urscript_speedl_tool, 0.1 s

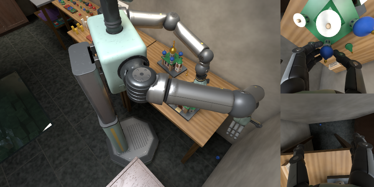R 556 949 378, 14 98 -15, -74 1 -67, 126, tips 0 -76 145, 23 74 147, 0 74 147, -23 74 147. L 348 901 606, 14 99 -6, 4 5 100, 32, tips 0 24 144, 23 -20 146, 0 -25 147, -23 -20 146. Base. Camera 1865, -4 82 56, 100 5 0

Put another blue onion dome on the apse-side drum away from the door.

speedl(in_tool([0.000, 0.000, 0.000, 0.00, 0.00, 0.00]), a=5) # right
rq_move(0) # right
set_thumb([0.000, 0.000, 0.000]) # right
set_index([0.000, 0.000, 0.000]) # right
set_middle([0.000, 0.000, 0.000]) # right
set_ring([0.000, 0.000, 0.000]) # right
speedl(in_tool([0.004, 0.002, 0.026, 0.00, 0.00, 0.00]), a=5) # left
rq_move(222) # left
set_thumb([0.000, 0.000, 0.000]) # left
set_index([0.000, 0.000, 0.000]) # left
set_middle([0.000, 0.000, 0.000]) # left
set_ring([0.000, 0.000, 0.000]) # left
set_base([0.000, 0.000, 0.00])
